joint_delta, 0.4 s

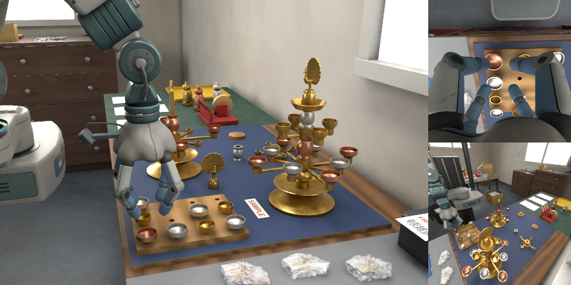R joints 88 -86 11 136 0 32 -46, 336 -176 103, 0 0 -100, 72 69 0, 52, tips 0 -35 158, 35 0 157, 0 36 158, -36 0 158. Torso joints 586. Base. Camera 270 -872 460, 25 91 -33, 96 -27 0

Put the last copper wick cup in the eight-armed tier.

R514511527512501461468501t500500499i500500500m500500500r500500500 B500500500
